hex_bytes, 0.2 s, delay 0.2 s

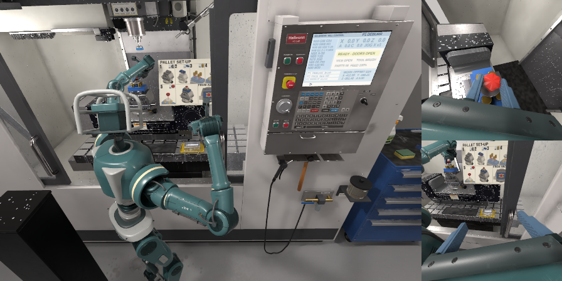R -41 433 795, -12 40 91, 96 -17 20, 110. L -542 440 1472, -66 64 39, 50 -1 87, 36. Base. Camera 1886, -2 55 83, 100 3 0

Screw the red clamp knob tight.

8008008008008008000008107F681D4E47EFAB1C8C800800800
